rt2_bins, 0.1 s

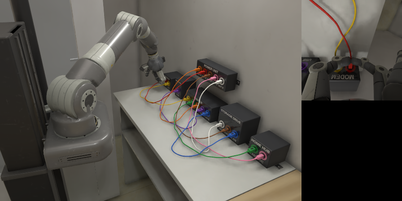R 529 625 42, 26 7 -96, -18 98 3, 0, tips 0 -14 158, 30 126 155, 0 8 160, -30 125 157. Camera 123 -699 648, 22 85 -47, 97 -25 0

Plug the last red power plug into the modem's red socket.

0 124 127 128 128 128 128 222 128 127 128 128 128 128 128 130 128 128 128 128
